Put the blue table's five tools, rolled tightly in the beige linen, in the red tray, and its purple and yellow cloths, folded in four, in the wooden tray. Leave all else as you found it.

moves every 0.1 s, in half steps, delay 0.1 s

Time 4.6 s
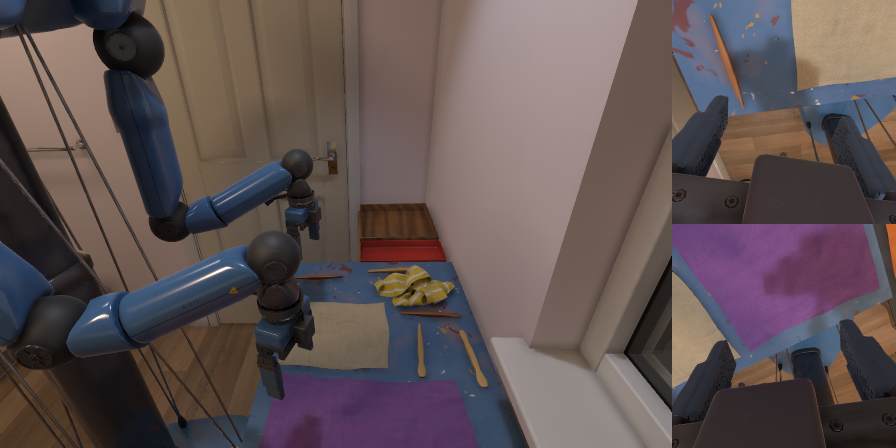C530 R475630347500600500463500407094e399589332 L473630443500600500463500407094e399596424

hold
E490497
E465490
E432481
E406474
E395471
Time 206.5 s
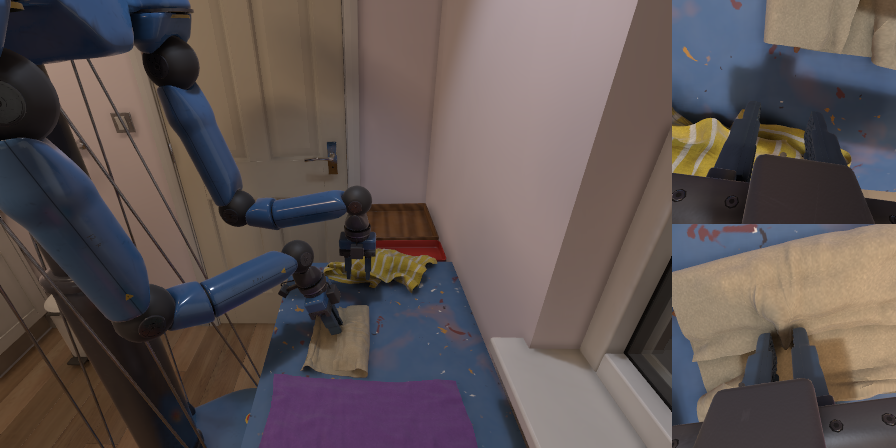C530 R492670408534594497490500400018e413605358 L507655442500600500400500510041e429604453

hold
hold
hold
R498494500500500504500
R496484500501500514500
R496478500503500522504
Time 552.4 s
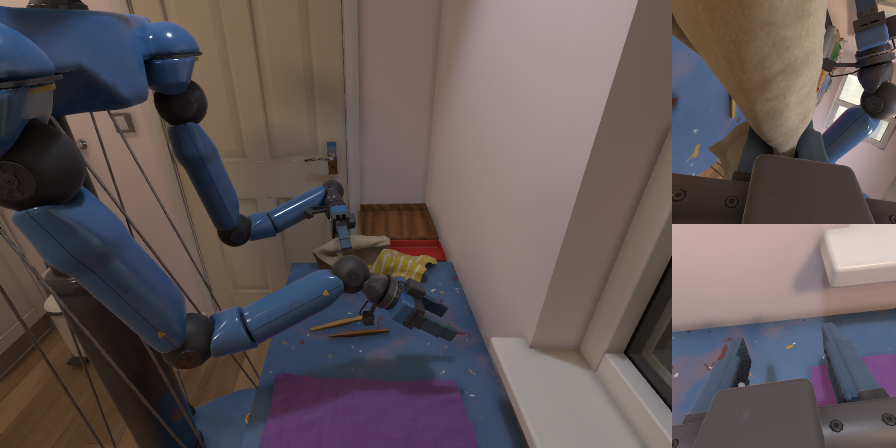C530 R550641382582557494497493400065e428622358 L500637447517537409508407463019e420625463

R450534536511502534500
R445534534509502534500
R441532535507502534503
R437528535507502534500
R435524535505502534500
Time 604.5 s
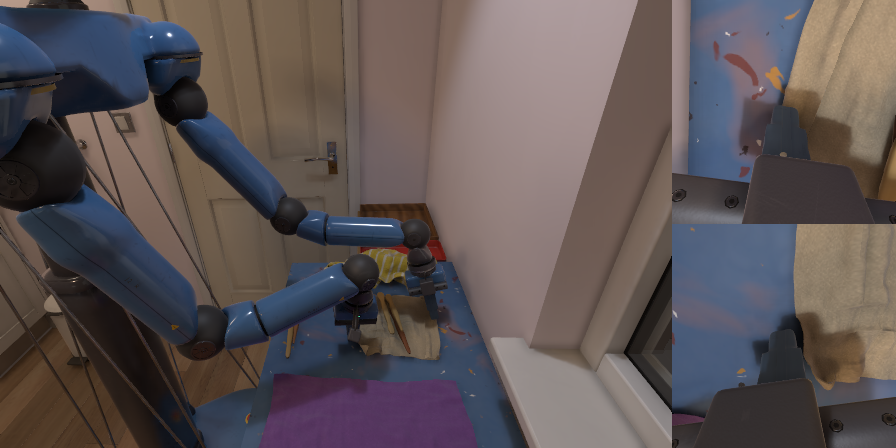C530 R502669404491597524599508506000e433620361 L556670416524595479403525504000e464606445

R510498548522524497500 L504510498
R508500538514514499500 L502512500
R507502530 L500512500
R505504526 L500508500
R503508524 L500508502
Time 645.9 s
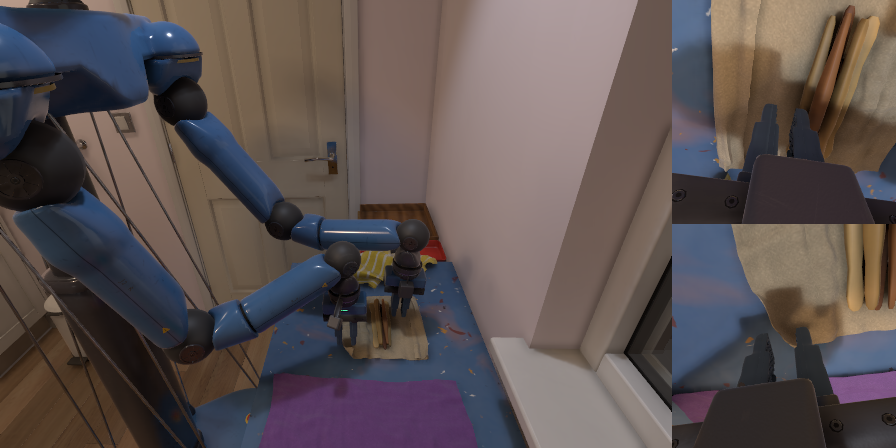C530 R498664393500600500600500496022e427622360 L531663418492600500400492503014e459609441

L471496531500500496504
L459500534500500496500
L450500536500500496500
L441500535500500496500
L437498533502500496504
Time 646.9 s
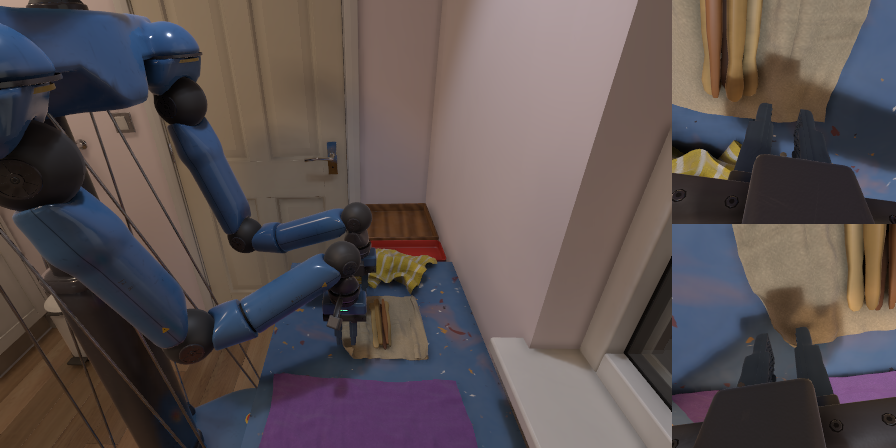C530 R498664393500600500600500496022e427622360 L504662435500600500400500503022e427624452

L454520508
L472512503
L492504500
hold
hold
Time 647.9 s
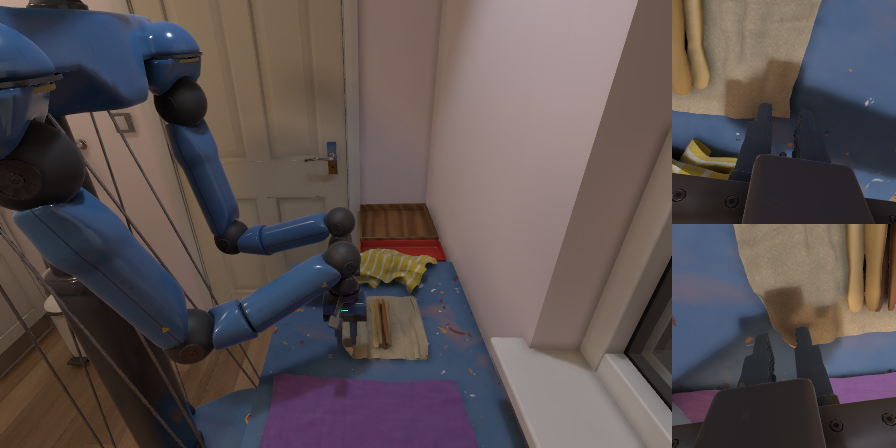C530 R498664393500600500600500503022e428622360 L496666436500600500400500503022e420626453

R506502500500470500504 L500510500
R506504500500470500500 L500510500
R504504500500470500500 L498510500
R502504500500470500500 L498508500
R502504498500470500503 L500508500
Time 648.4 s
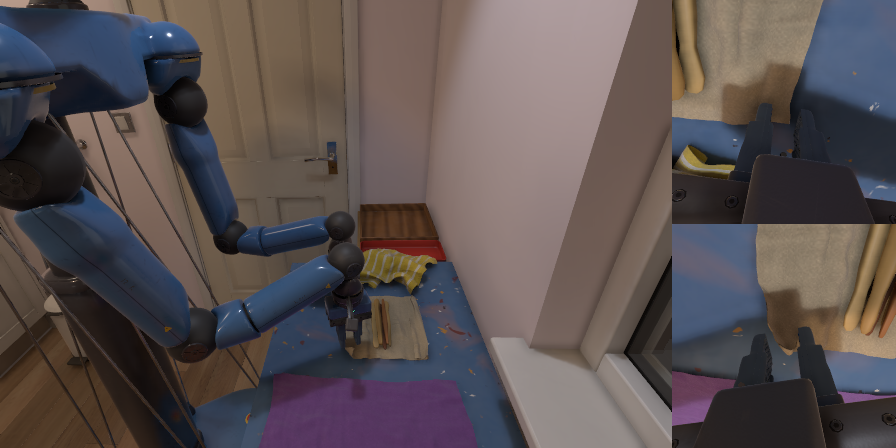C530 R500665393500600500595500532026e429622361 L496669436500600500400500503022e420626453

R502504498500470500500 L500510500
R500506500500472500500 L500510500
R500508500500482500500 L500508500
R498510500500492500500 L500508500
R498514500 L498508500
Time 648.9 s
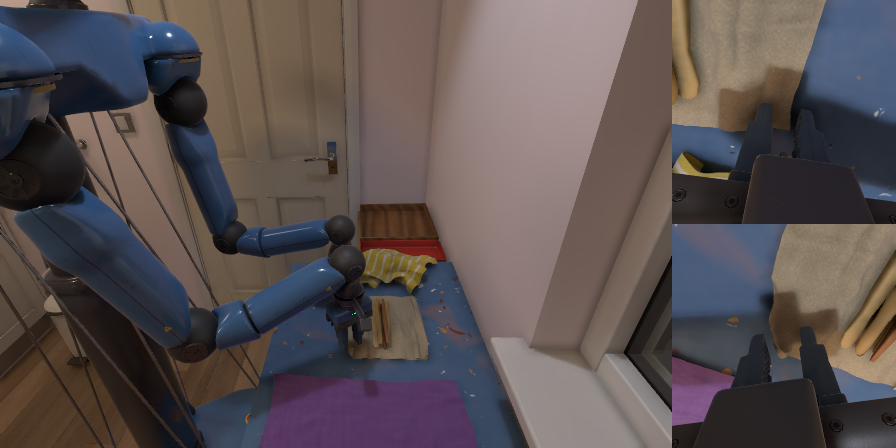C530 R500668393500600500585500553029e429622360 L496672436500600500400500503022e420626454

R500518500 L498508500
R500522500500498500500
R500522500
R500512500 L500502500
hold
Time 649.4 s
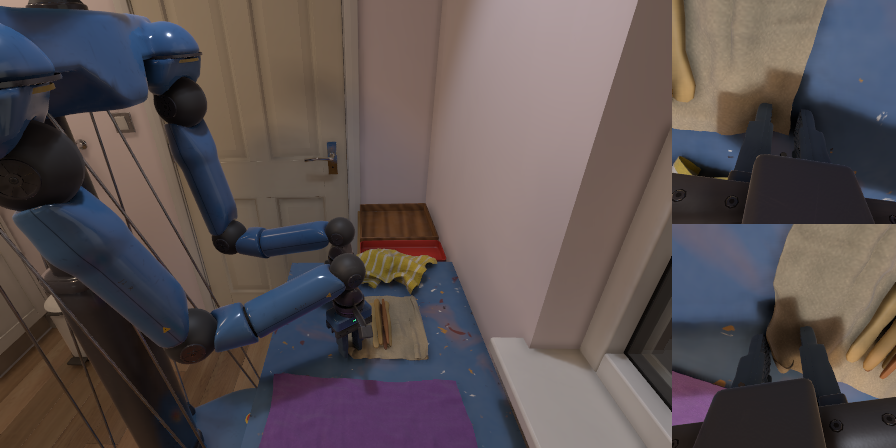C530 R500673393500600500584500554029e428622360 L496673436500600500400500503022e419626454

hold
R500500500500500500495 L502502500500500500497
R498500498 L506502500
L508502500500500500496
R498500498 L508502500
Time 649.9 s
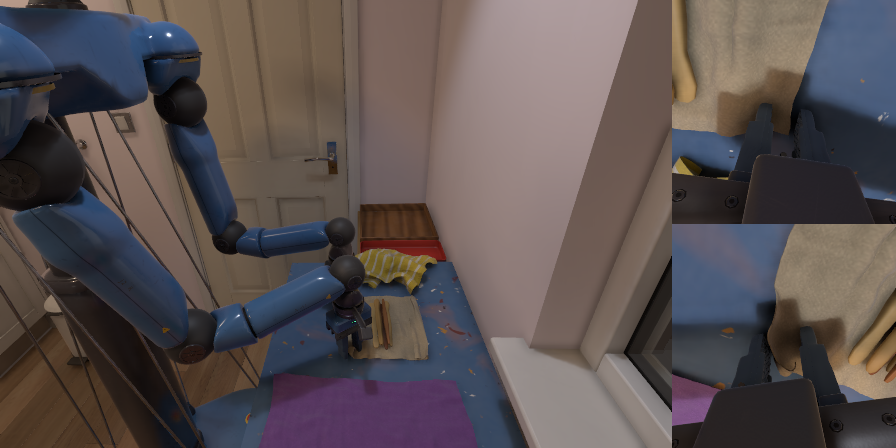C530 R500673393500600500584500554029e428622360 L497673436500600500400500503018e420626453

L506502500500500500496
R498500500500500500496 L504502500
L504502502500500502496
R500500500500500500496
R500500498 L502502500500500500497
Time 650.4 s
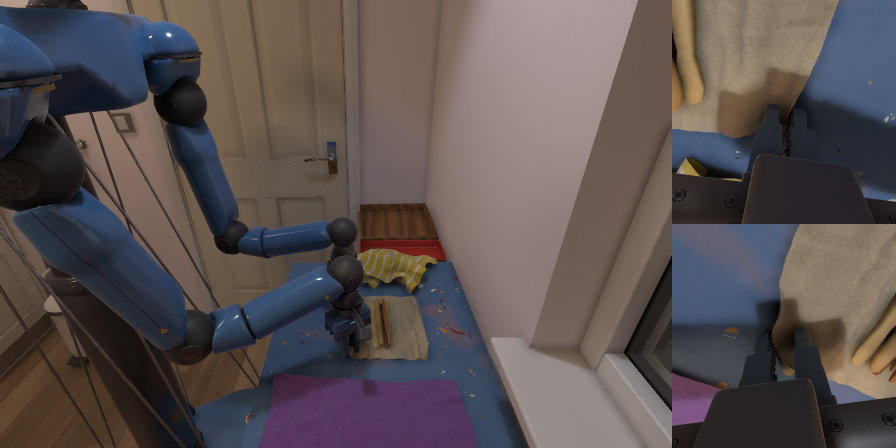C530 R499673392500600500584500554016e427622360 L498673436499600501400499504010e421625453

R500500498500500500496 L502502500
hold
R500500500500500500497
hold
R500500500500500500497 L502502500
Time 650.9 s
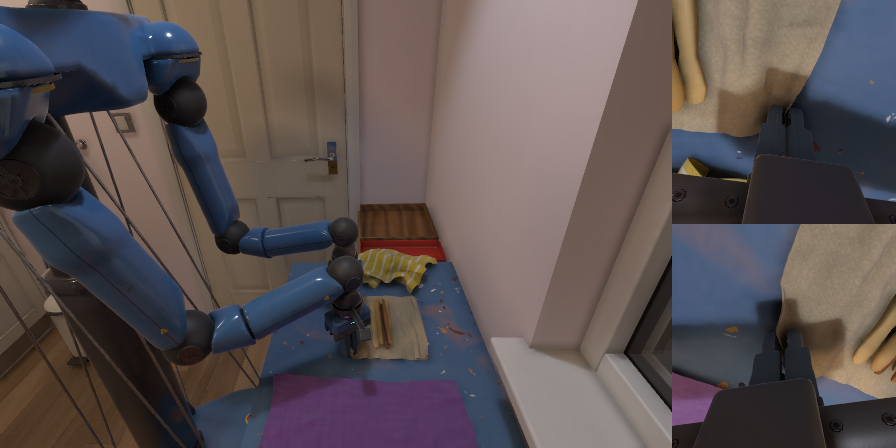C530 R499673392500600500584500554008e427623360 L498673436500600501400500504005e421625453

hold
L500502500500500500497
L500502500
hold
hold
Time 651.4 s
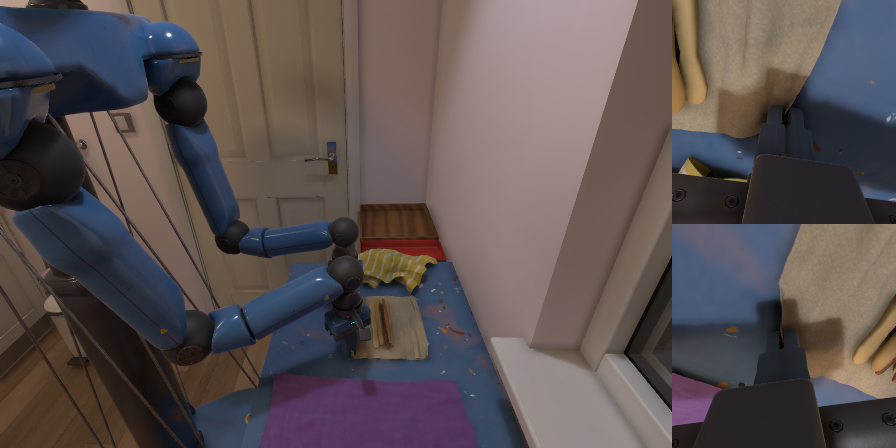C530 R499673392500600500584500554002e427623360 L499673436500600501400500504002e422625453

R500500500500500500497
hold
L498506500500500500505
R500500500500500500505
R500498500500502500500
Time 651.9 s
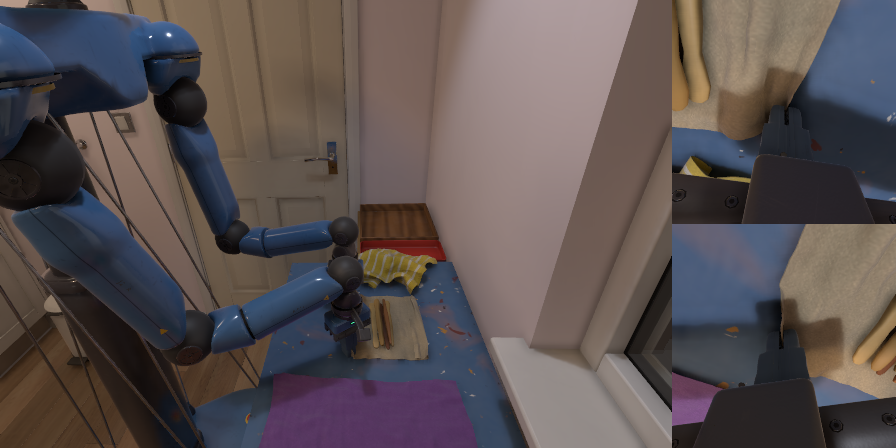C530 R499673392500600500584500554002e427623360 L499673436500600501400500504002e421625453

R502496500500510500500 L500502500
R502494500500518500500 L500496500
R504490500500522500500 L500490500
R504486500500524500500 L502486500
R504484498500526500500 L504482500
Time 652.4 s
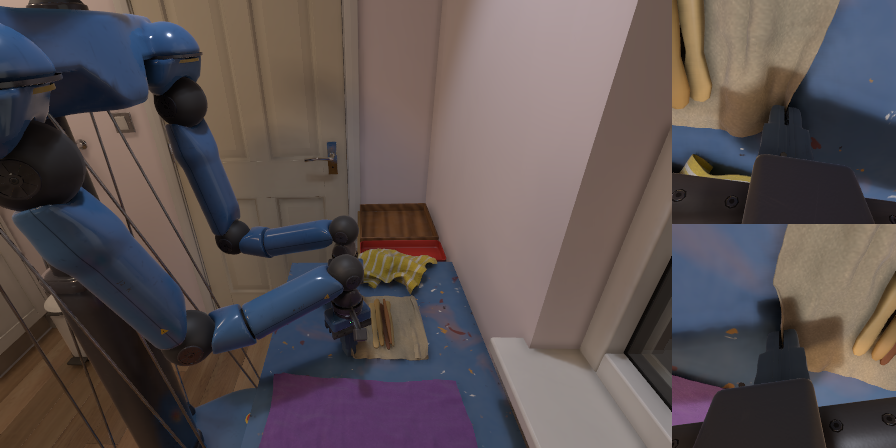C530 R500671392500600501591500542002e427622360 L499671436500600501400500504002e422625453

R504484498500528500500 L506482502
R506482500500528500500 L510482502
R506482500498526500500 L510482502
R504490500498516500500 L506488500
R502496500500506500500 L502496500
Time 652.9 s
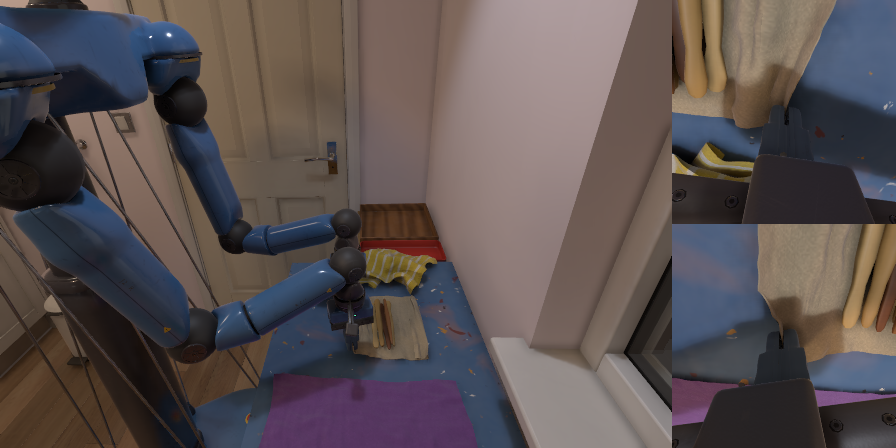C530 R501666392500600500598500518002e429622360 L501666436500600501400500504002e425625453

hold
hold
hold
hold
hold
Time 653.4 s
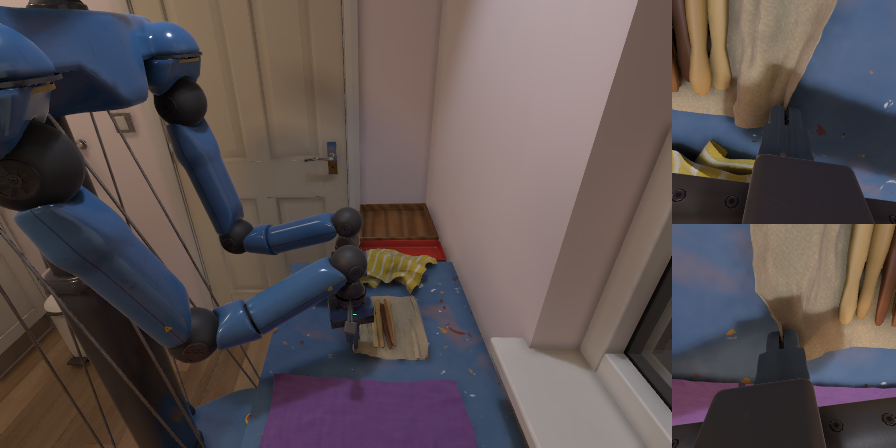C530 R501666392500600500599500517002e429622360 L501666436500600501400500504002e425625453

hold
R502492498500504500500 L504490502
R506484496500510500500 L508482504
R510482496500512500500 L512480505
R512482495500510500500 L514480505
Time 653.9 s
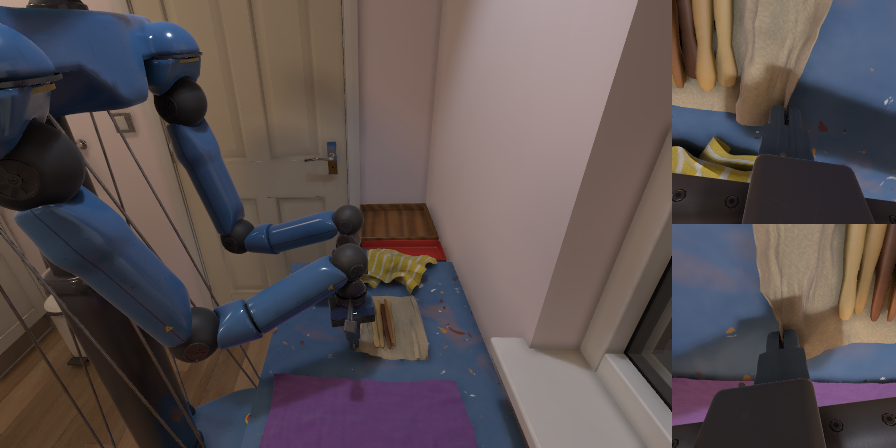C530 R502664391500600500599500512002e430621361 L502664437500600501400500504002e427624452

R512484495500510500500 L516482503
R512486495498510502500 L516486503500500502500
R514488495498508502500 L516488503
R516488497500508502500 L518488503500500502500
R518490497500506504500 L520488503500500504500
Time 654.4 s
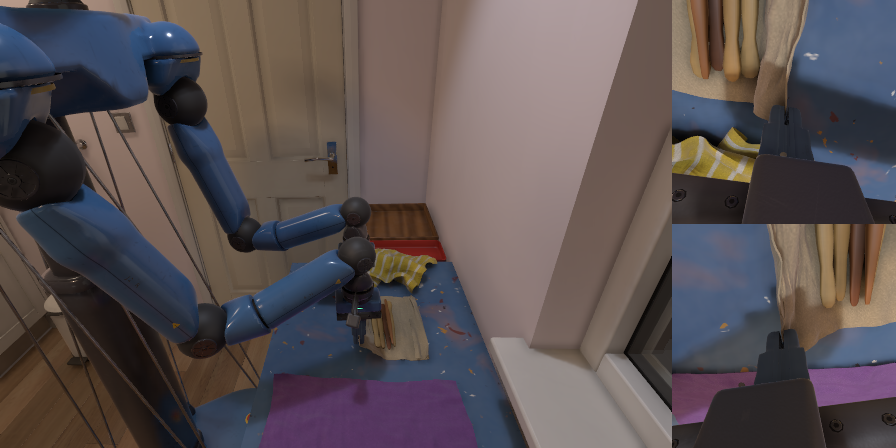C530 R507660391499600501600501503002e435620362 L508659438499600500400499504002e433623452

R520490495498506504500 L522490503502500504500
R522490495498506504500 L524492503502500504500
R522492495498506504500 L524492503
R520494495498506502500 L524494503500500502500
R520498495498504502500 L522496503502500504500
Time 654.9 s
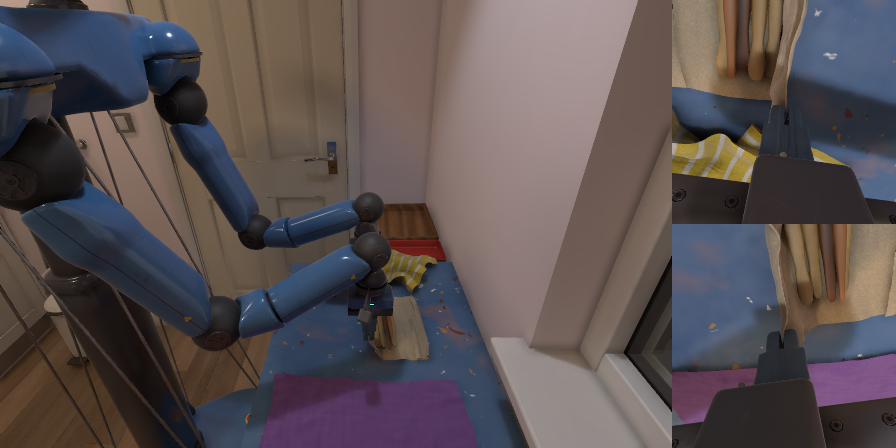C530 R512658391496600501600504498002e442616363 L513657438496600500400496504002e441620451

R522500495498502504500 L522498503502500504500
R522502495498502504500 L524502503502500504500
R522504495498502504500 L524506503502500504500
R524506495498500504500 L522506501502500504500
R522508495498500506500 L520508501502500504500
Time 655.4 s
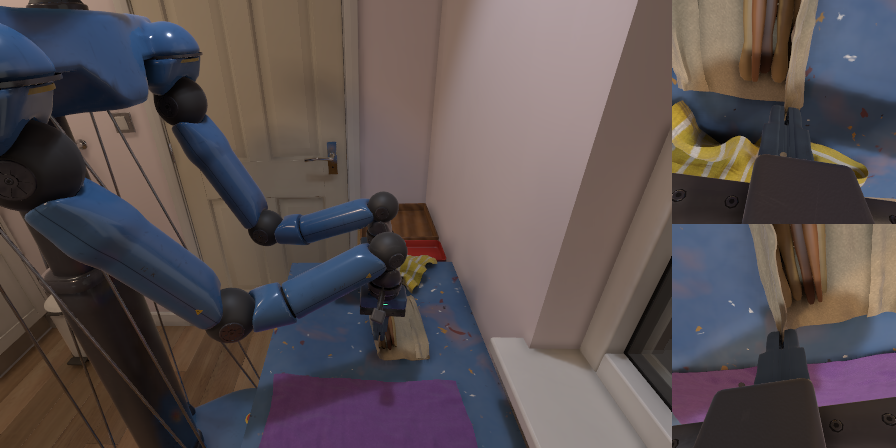C530 R518658390492600501600508496002e449612364 L520658437491600500400491504002e449616450

R522510495 L522510503502500504500
R520510495500500504500 L520512503500498504500
R518510495500500504500 L518510503500498504500
R516512495498500504500 L516512503502500504500
R512512495498500504500 L514514503502500504500
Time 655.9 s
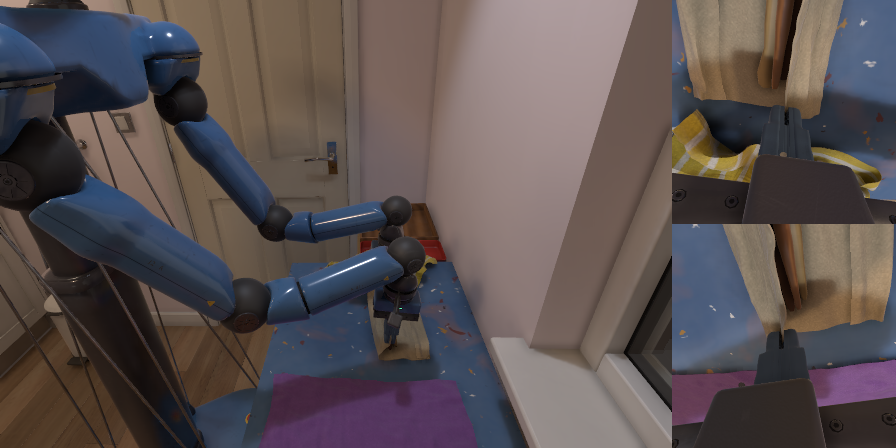C530 R524661390488599502599512496002e455608365 L525660437487599500401487504002e455613449

R512514495498500504500 L512514503502500504500
R512518495498500504500 L510516504502500504500
R510518496498500504500 L510520504502500504500
R508518496498500504500 L508518504502500504500
R504512496 L504512504
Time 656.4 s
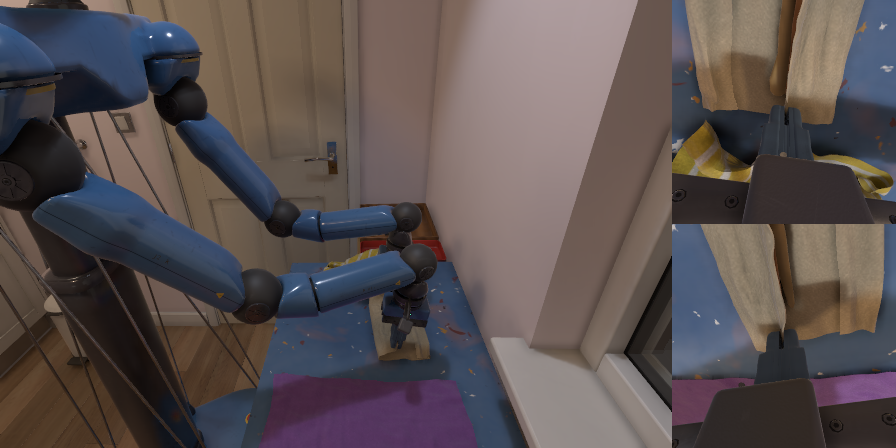C530 R527665390484599501599516495002e460604366 L529665437483599500402483504002e460609449

hold
hold
R498500496
hold
R502504498498498502500 L502504504502498500500
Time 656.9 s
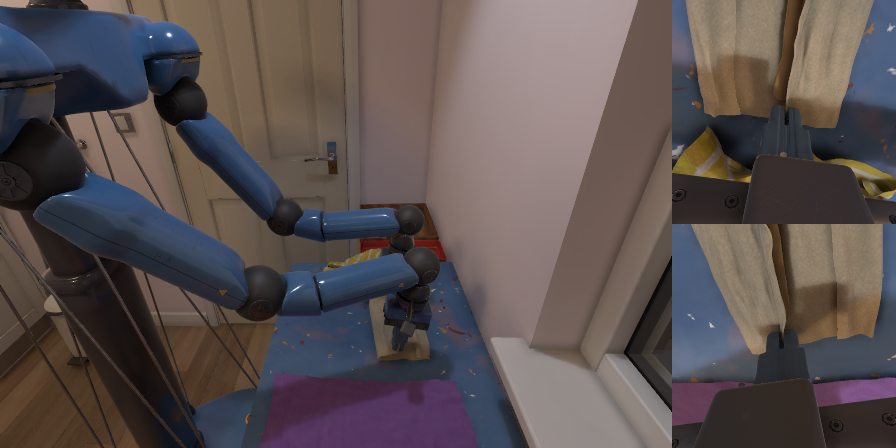C530 R527666390483599501598517495002e461603366 L529666437483598500402483504002e460609449

R504510500498496502500 L504508502502496500500
R506510500500494500500 L506510502502496500500
R504510500500494500500 L504510502500496500500
R502510498 L502510502500496500500
R500510498 L500510502
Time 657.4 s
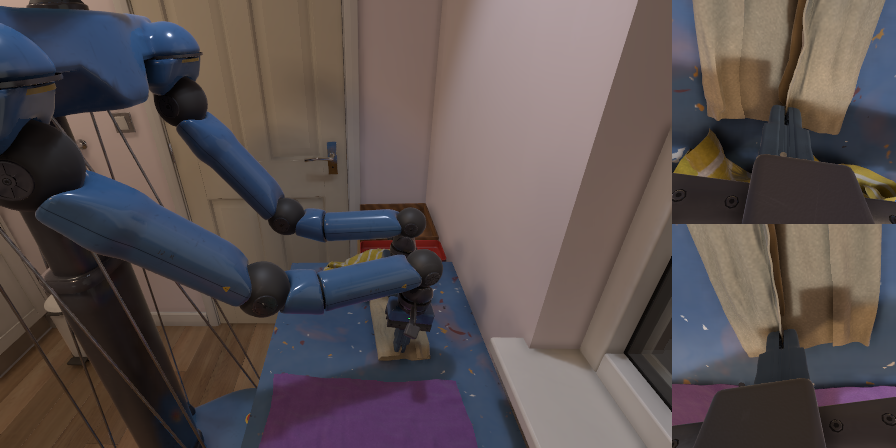C530 R529668390482598501598518499002e463601367 L530668437483598500402483501002e461608449

R502508498 L500508502
R500506498498500498510 L500506502502500500510
R500504498498500498505 L500504502502500500505
R498502498500498500507 L498502502500500500508
L498500502500500500500
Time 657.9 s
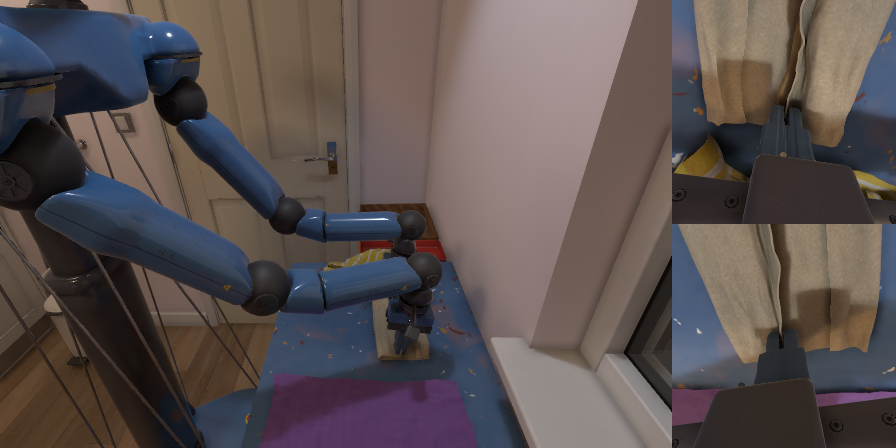C530 R529670390483599500599517499009e463601367 L530670437482598500402482500012e461608449

hold
R502500500 L502500498
R506500500 L506500498
R510498500 L510498500
R514498499 L514498499
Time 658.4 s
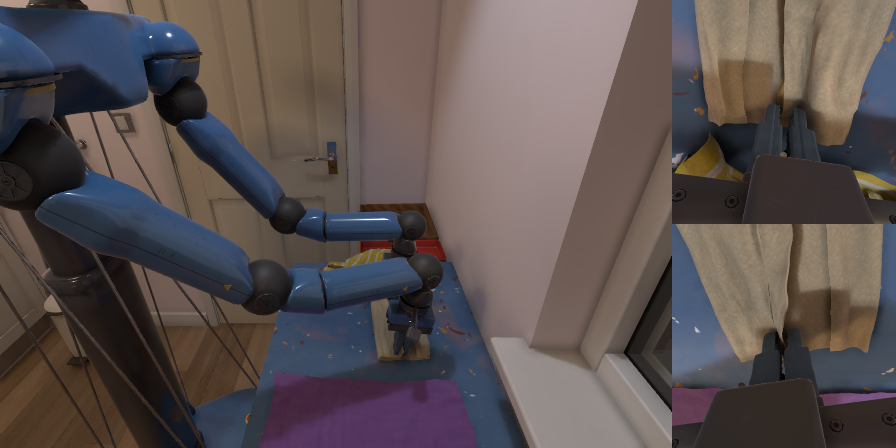C530 R530670390483599500599517500008e464600367 L531670437482598500402482500010e463607448

R514498499 L512498499
R510500500 L508500500
R506500500 L506500500
R502502500 L502502500
R498506500 L496506500
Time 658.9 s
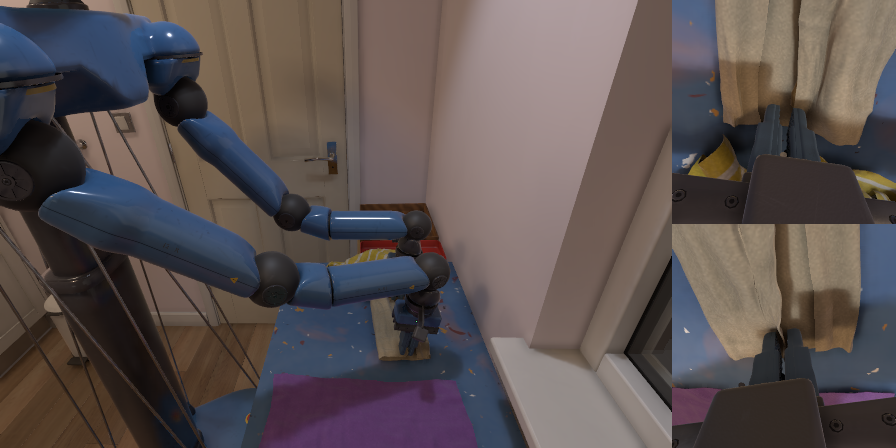C530 R532670390483599500599517500008e467597368 L534670437482598500402482500010e465605448

R496508500 L494510500
R496508500 L496508500
R498508500 L498506500
R500500502 L500498500
R502488502500500496500 L504488498500500496500
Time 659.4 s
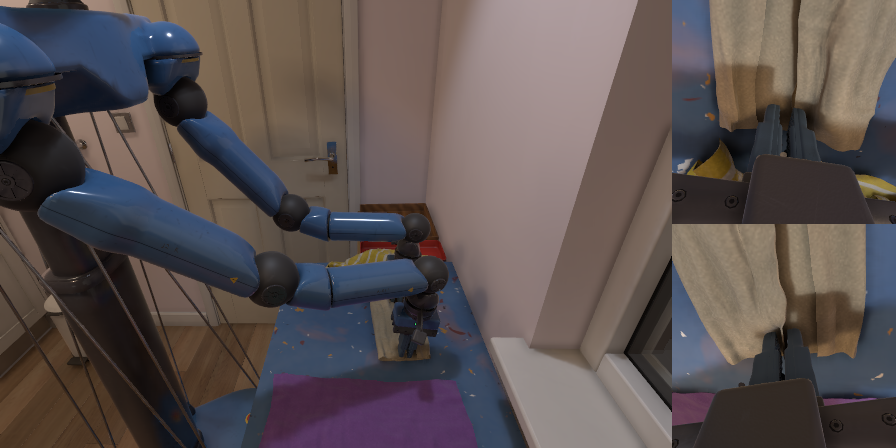C530 R532672390483599500599517500008e467597368 L533671437482598500402482500010e465606448

R506476504 L508478494
R508468506500500496500 L508468492500500496500
R508472504 L506472494500500496500
R500488502
L500498498
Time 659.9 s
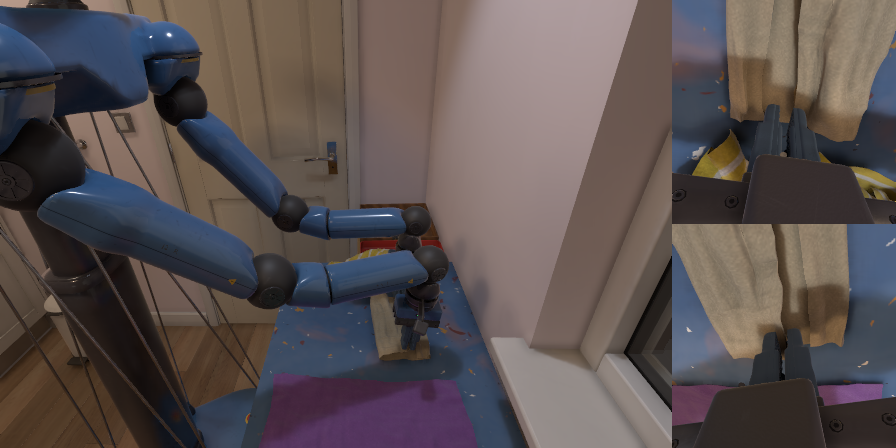C530 R533666391486599500599514500008e466598368 L535666436486599500401486500010e464606448

R500500500
R500500500500500500503 L500498500500500500503
R504494490500500494500 L504496490500498498503
R511486477499500488506 L509490474500498494497
R513484469499500486500 L512488461502498490500
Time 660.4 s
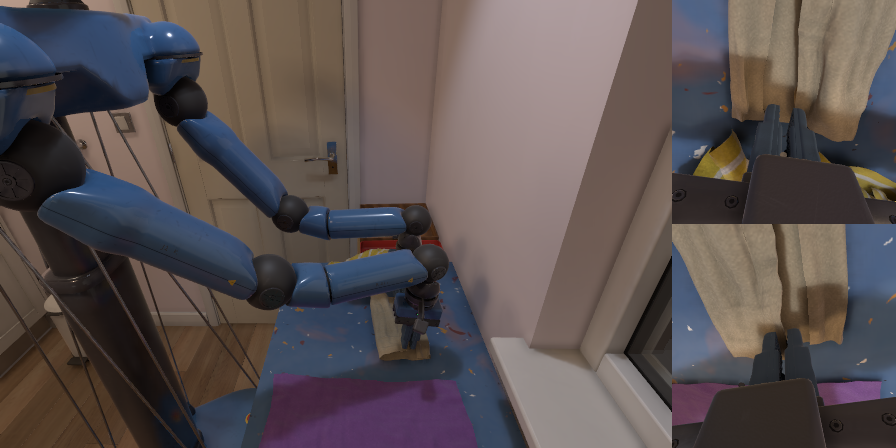C530 R534665389489599500599511500009e464601366 L535665434487599500401487499010e464606447

R513484467499500486500 L512492459502496490497
R513484465499500486500 L510496462500498492500
R513484467499500484503 L510498462500500496497
R511484468499500488500 L508502462500500496497
R511484468500500494500 L506504462500500496500
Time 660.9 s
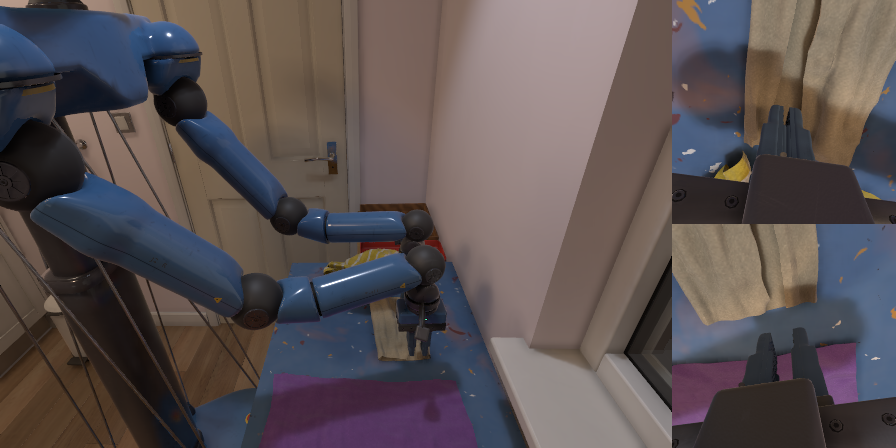C530 R538660380503600500600497500017e458606362 L539664423494600501400494498008e465605442

R511484468500500496500 L508508460500500496497
R509486466500500496500 L508510462500500496500
R505492476500500496500 L505506474
R502498490
R500498500 L500500498
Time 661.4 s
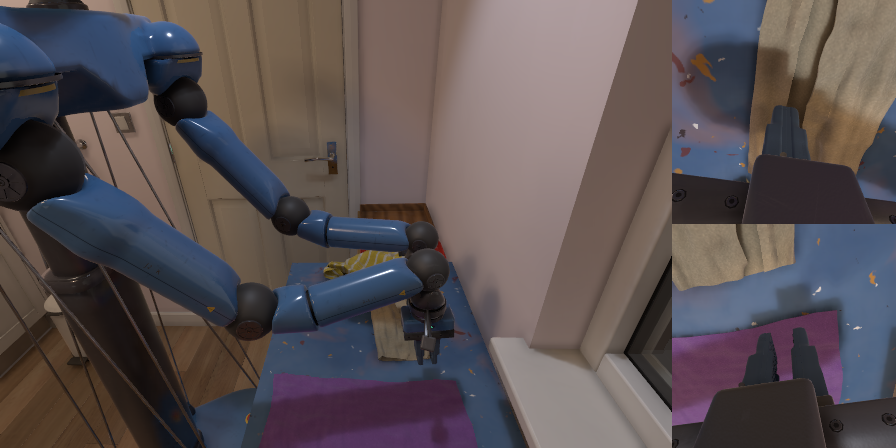C530 R540657372507600500600493500017e458607359 L540666414497600501400497498000e466602438

hold
hold
hold
hold
L498508500
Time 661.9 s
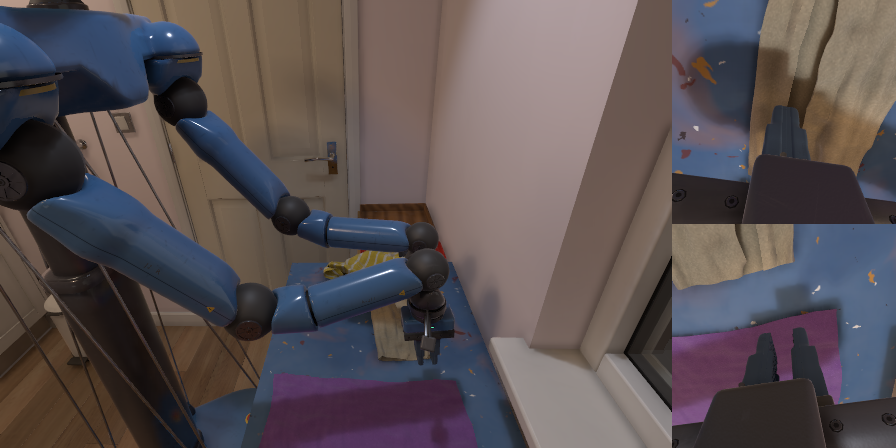C530 R540657373507600500600493500017e458607359 L540666414497600500400497498000e466602438

L498518498
L498520498500498500500
L500516498
L500516500
L500514500
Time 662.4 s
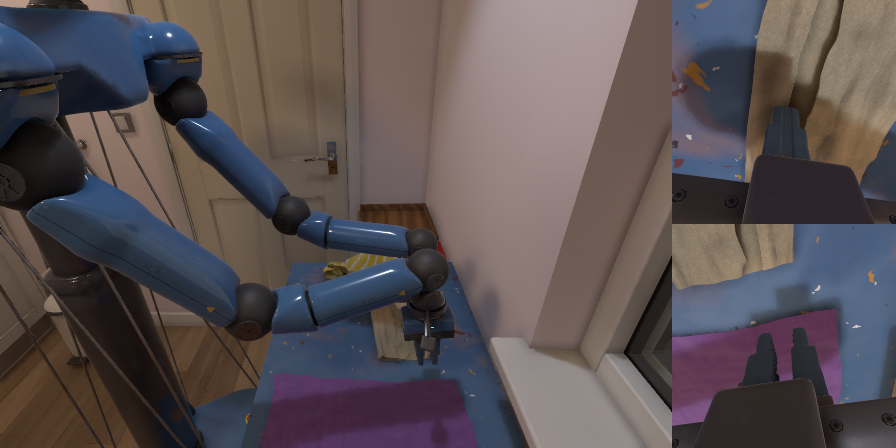C530 R540657373507600500600493500017e458607359 L540671413497600500400497497000e466602437

L500512500
L500508500500500500509
L498504500
L494502500500500500517
L490502500
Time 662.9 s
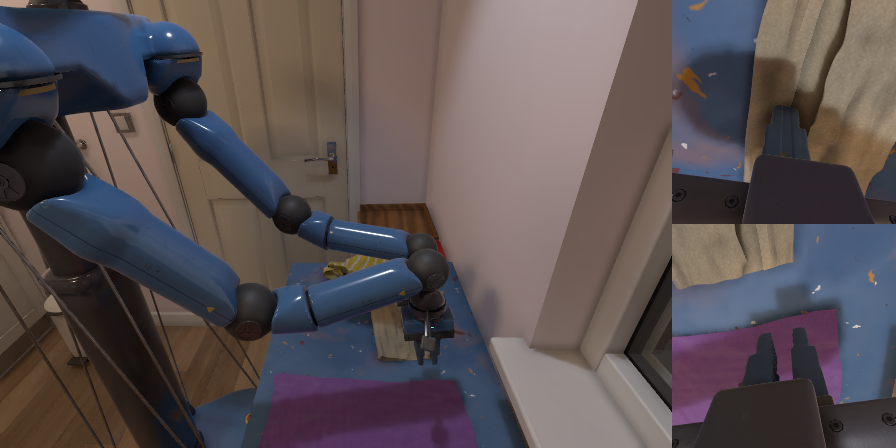C530 R540657373507600500600493500017e458607359 L540673413497600500400497497000e466602437

L490502500500500500519
L490502498
L486502499500500500509
L486502501
L488502501500500500505
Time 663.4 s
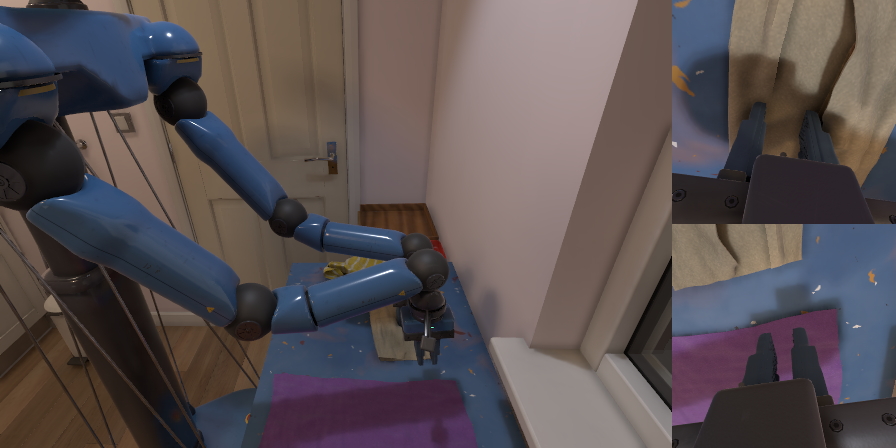C530 R540657373507600500600493500017e458607359 L537673413497600500400497497034e463605438

L488502499
L490502498500500502506
L490502500
L490502500500500500506
L490502500
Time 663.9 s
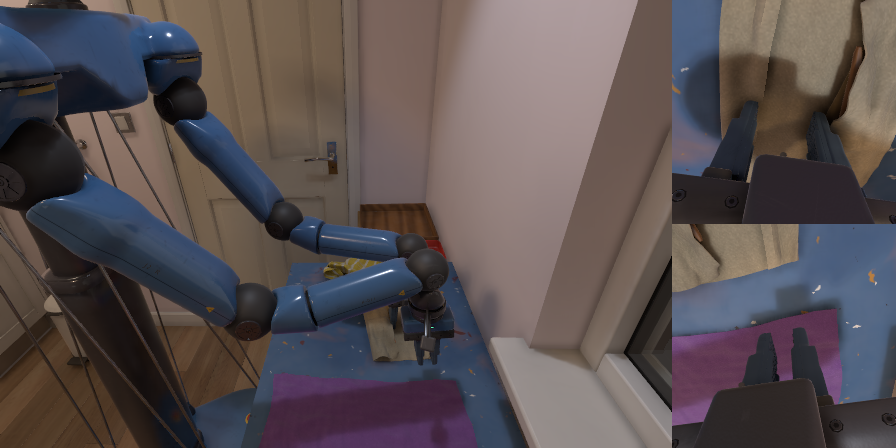C530 R540657373507600500600493500017e458607359 L535673413497600500400497497051e460607438

L490502500500500502505
L492502500
L494502500500500500506
L494502500
L496502500
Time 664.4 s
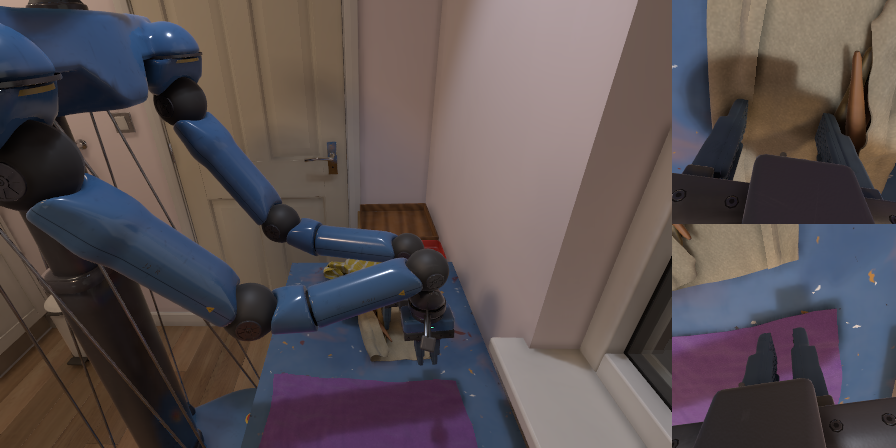C530 R540657373507600500600493500017e458607359 L533673413498600500400498497062e459609439

hold
hold
hold
L502502500500500502493
L506502500
L508502500
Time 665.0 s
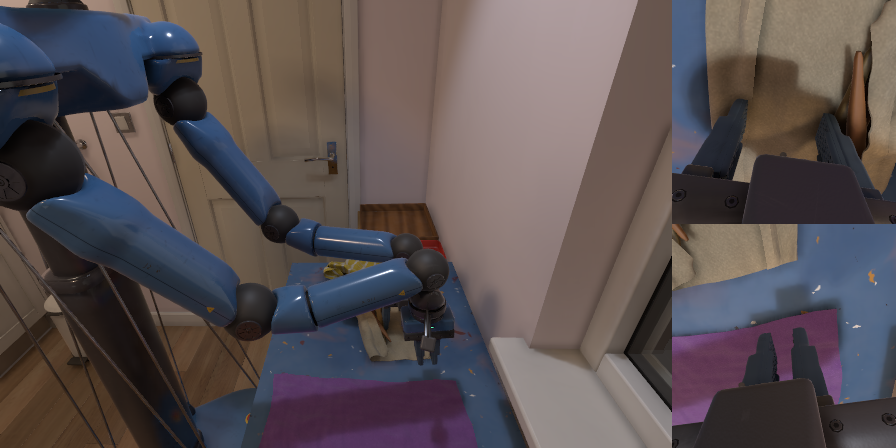C530 R540657373507600500600493500017e458607359 L533673413497600500400497497062e459608439

L508500502
L506496502500500500493
L502490500500500500493
L500482500500500500496
L500474500
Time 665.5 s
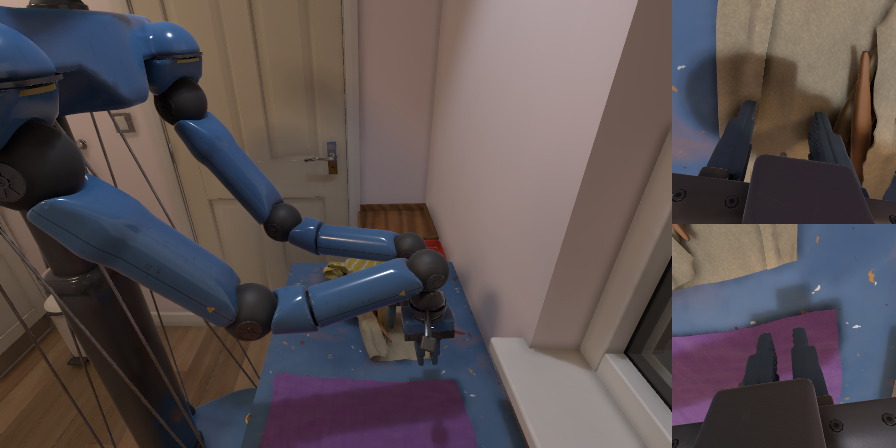C530 R540657373507600500600493500017e458607359 L534671413497600500400497497047e460607438

L500472500
L500474502500500500497
L497476514
L489478530500500498500
L482480549
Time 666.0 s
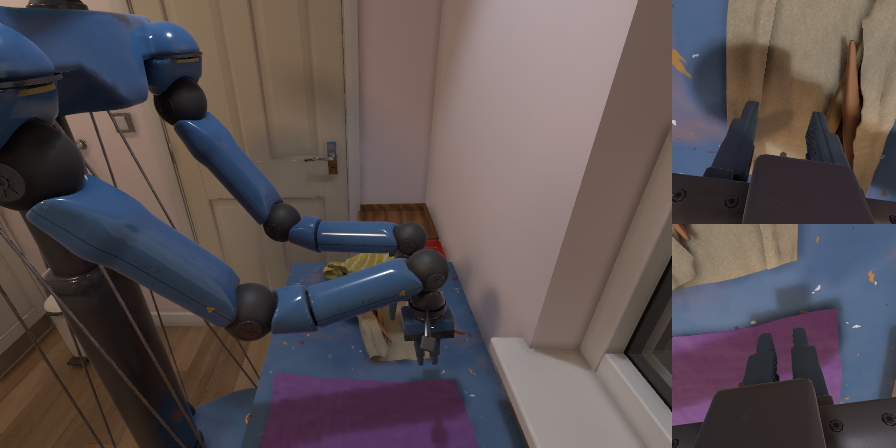C530 R540657373507600500600493500017e458607359 L533664416498600500400498497044e458609440

L477480565500500498496
L475482567
L473486565500500498495
L472490555
L474492547502500500495
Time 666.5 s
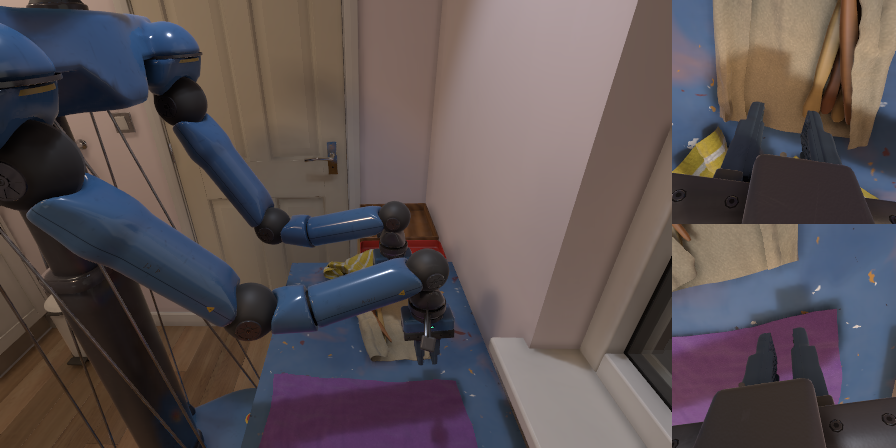C530 R540657373507600500600493500017e458607359 L527659433500600500400500497035e449616448

L474494543
L476496537
L485498521
hold
L500500500
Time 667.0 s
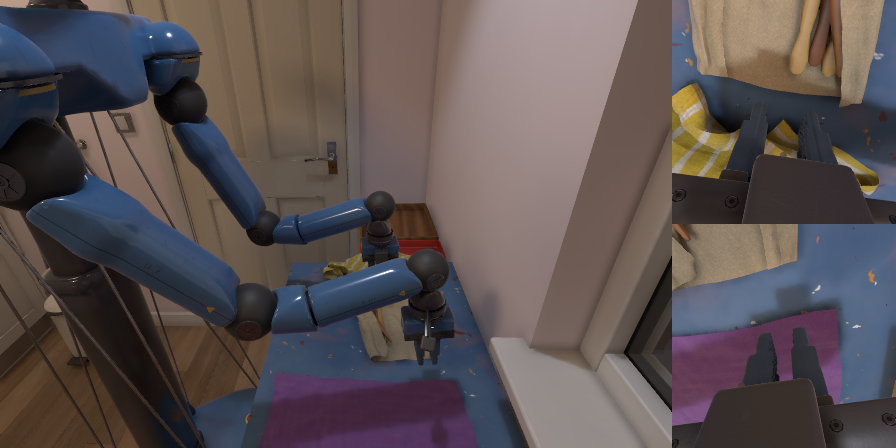C530 R540657373507600500600493500017e458607359 L522658442500600500400500497030e444618451

hold
R498500502500500500503 L498500500
R487502521500494502500 L488498509500498500500
R476502539500488506500 L479498517500496500500
R472502547500486506500 L473500519500494500500
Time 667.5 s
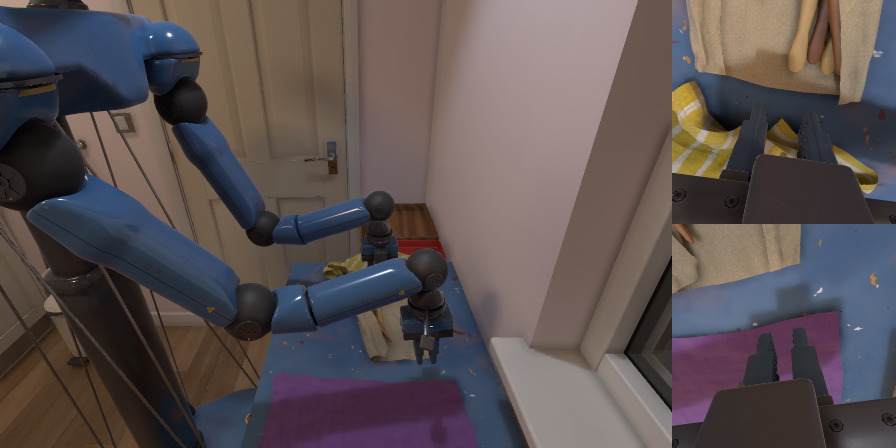C530 R538658376506600500600494503020e457608360 L520658443500600501400500496030e442619452

R470504547500484506500 L473500519500494500500
R470506545500484506500 L475500517500494500500
R474506545500486506500 L477498515500494500500
R476506543500486504500 L484500509
R476508541500484500503 L496500504
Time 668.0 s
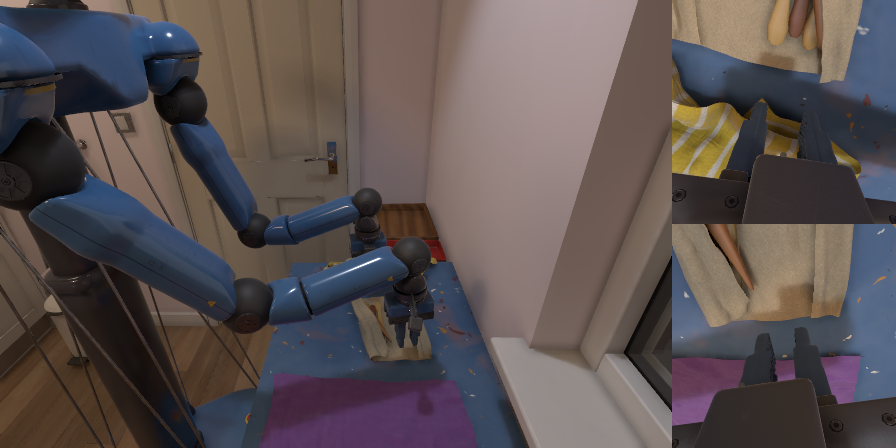C530 R531659389500600500599500517020e454608365 L513658447500600501400500490030e436622454

R474510541500484500500
R476510541500486500500
R478510541500486500500
R478510537500486500500
R487506523500492500500
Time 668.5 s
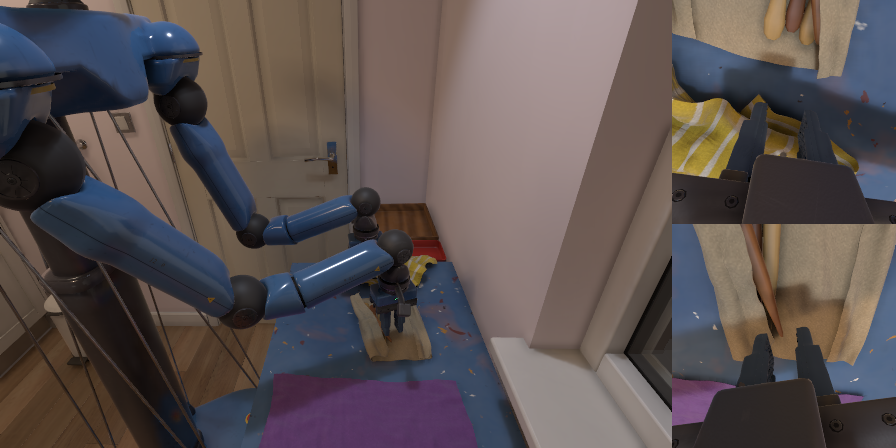C530 R524662400500600500595500531023e450610369 L513658448500600501400500490030e437622454

hold
hold
hold
hold
hold
